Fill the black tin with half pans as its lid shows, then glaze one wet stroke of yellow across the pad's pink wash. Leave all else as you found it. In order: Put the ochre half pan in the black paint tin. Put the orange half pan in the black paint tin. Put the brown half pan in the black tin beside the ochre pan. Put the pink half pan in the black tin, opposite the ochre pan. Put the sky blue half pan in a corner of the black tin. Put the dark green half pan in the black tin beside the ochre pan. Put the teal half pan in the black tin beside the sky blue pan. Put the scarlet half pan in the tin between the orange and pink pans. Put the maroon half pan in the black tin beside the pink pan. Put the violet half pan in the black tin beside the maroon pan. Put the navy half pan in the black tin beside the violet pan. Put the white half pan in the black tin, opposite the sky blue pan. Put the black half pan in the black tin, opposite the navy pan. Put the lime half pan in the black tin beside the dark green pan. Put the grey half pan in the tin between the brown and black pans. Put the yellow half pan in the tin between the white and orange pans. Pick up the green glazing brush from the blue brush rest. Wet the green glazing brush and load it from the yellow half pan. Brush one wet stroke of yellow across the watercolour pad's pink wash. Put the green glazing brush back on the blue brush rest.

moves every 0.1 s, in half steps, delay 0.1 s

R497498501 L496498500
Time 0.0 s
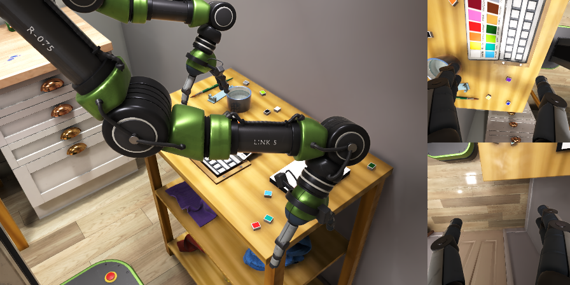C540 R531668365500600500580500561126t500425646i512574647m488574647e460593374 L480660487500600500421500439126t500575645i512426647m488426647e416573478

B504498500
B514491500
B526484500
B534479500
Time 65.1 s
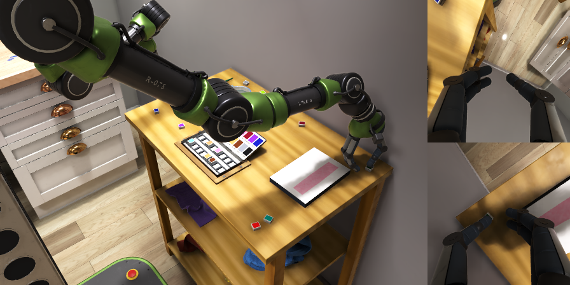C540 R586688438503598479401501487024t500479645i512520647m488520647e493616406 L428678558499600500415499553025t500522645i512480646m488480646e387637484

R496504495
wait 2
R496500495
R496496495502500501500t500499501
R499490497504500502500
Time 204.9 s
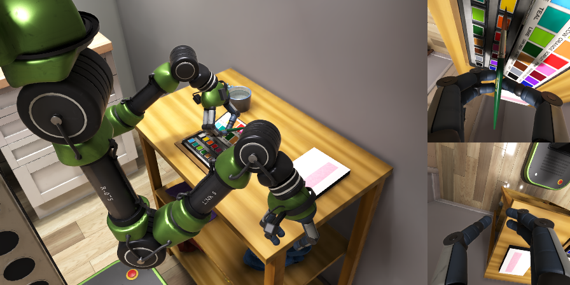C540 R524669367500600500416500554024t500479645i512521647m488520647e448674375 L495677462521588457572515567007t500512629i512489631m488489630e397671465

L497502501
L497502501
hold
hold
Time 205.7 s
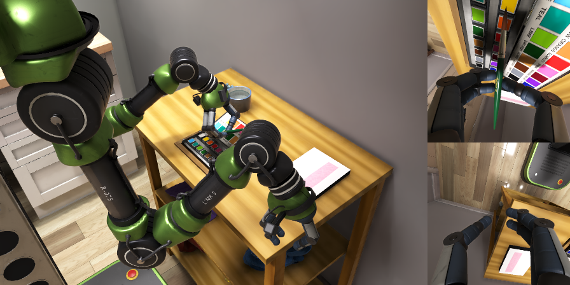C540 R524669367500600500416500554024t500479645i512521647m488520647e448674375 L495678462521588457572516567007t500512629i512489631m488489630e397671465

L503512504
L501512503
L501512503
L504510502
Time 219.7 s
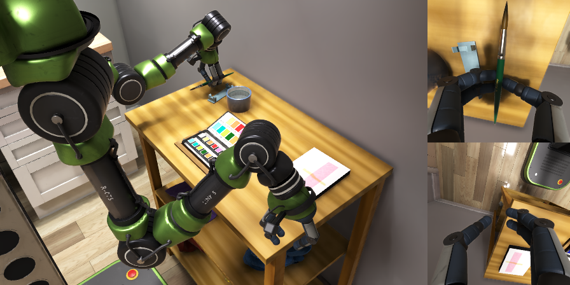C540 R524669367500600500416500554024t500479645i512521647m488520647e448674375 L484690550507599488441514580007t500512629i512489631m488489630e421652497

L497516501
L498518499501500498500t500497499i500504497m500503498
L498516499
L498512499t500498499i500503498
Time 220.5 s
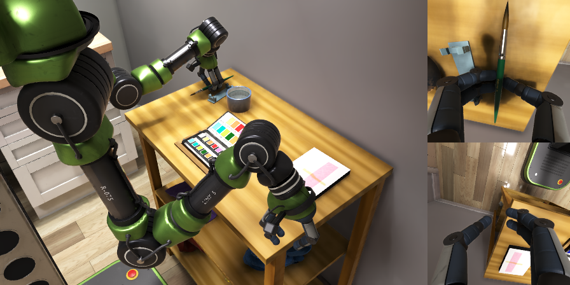C540 R524669367500600500416500554024t500479645i512521647m488520647e448674375 L484694550510599490441514580009t500514630i512488631m488488631e418654495

Lt500504499i500495500m500495500
Lt500503500
hold
hold
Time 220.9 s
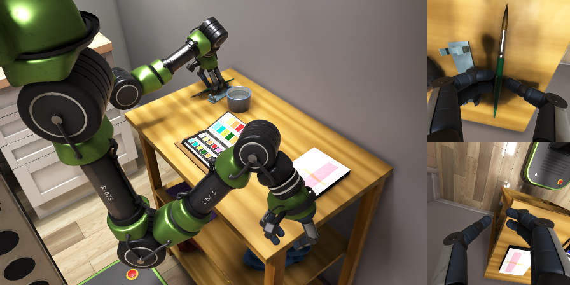C540 R524669367500600500416500554024t500479645i512521647m488520647e448674375 L484694550510599490441514580017t500517629i512484631m488483631e418654495

L497498501
L497490501
L497482501t500504500i500496499m500496499
L498470499t500513500i500488499m500488500
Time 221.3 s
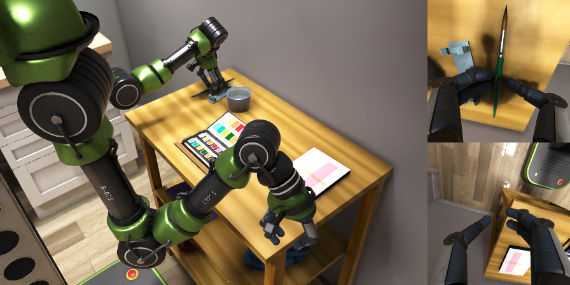C540 R524669367500600500416500554024t500479645i512521647m488520647e448674375 L484693550510599490441514580019t500518629i512483631m488482631e418654495

L496462498501500498500t500516501i500484501m500485501
L490450493506500494500
L482442486509500487500t500506501i500493501m500493501
L473432479515500481500
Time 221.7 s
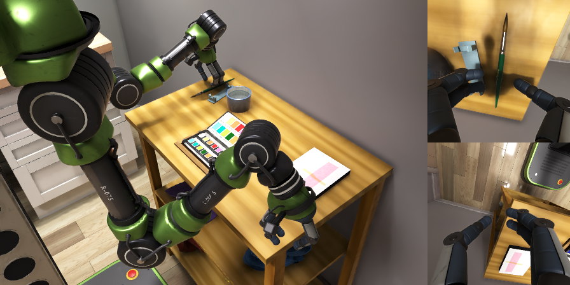C540 R524669367500600500416500554024t500479645i512521647m488520647e448674375 L483687550512599492442514580047t500533630i512468632m488469631e418654495

L466428475517500477500
L468438479515500481500
L477454483510500485500
L489474492
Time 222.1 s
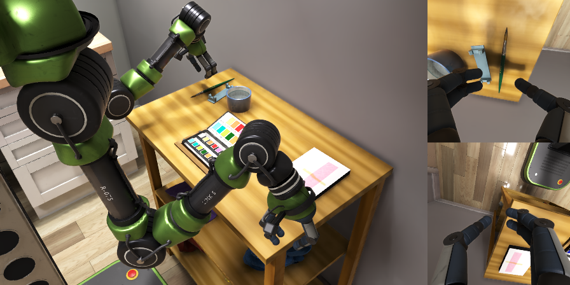C540 R524669367500600500416500554024t500479645i512521647m488520647e448674375 L478674546525597502443513581050t500534631i512467632m488467632e411660490

L495488497
hold
hold
hold
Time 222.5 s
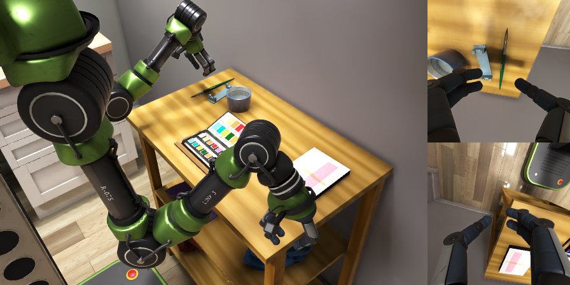C540 R524669367500600500416500554024t500479645i512521647m488520647e448674375 L478673546526597502444513582050t500534631i512467632m488467632e411661489

hold
hold
hold
hold
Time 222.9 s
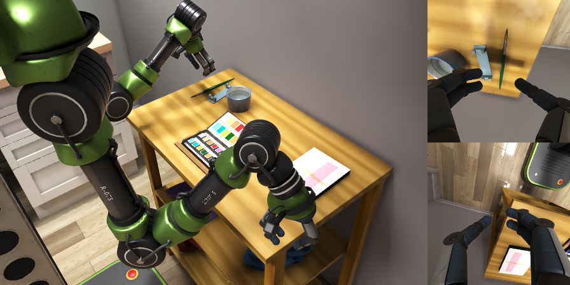C540 R524669367500600500416500554024t500479645i512521647m488520647e448674375 L478673546526597502444513582050t500534631i512467632m488467632e411661489

hold
hold
hold
hold
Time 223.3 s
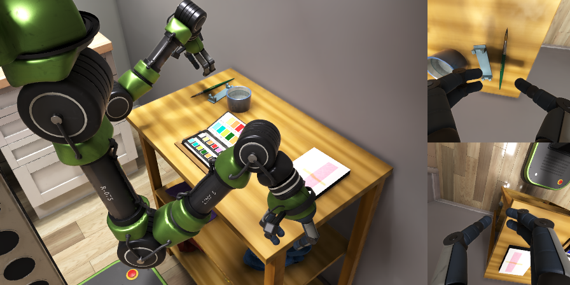C540 R524669367500600500416500554024t500479645i512521647m488520647e448674375 L478673546526597502444513582050t500534631i512467632m488467632e411661489

hold
hold
hold
hold
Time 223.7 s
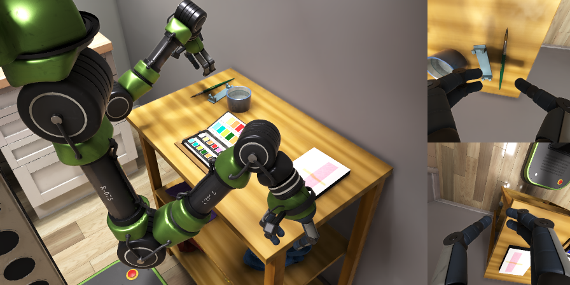C540 R524669367500600500416500554024t500479645i512521647m488520647e448674375 L478673546526597502444513582050t500534631i512467632m488467632e411661489

done
